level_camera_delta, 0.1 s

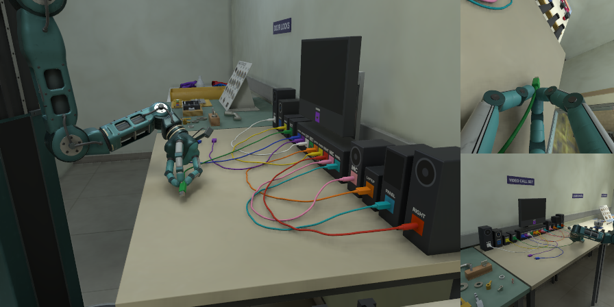R -133 316 790, 7 42 -90, -88 -40 -25, 4, tips 0 -13 153, 5 3 151, -10 6 154. Base. Camera 1210, -1 30 95, 100 3 0

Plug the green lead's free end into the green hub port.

R500513500500500500496t500504498i495497497m500500500 B500500500
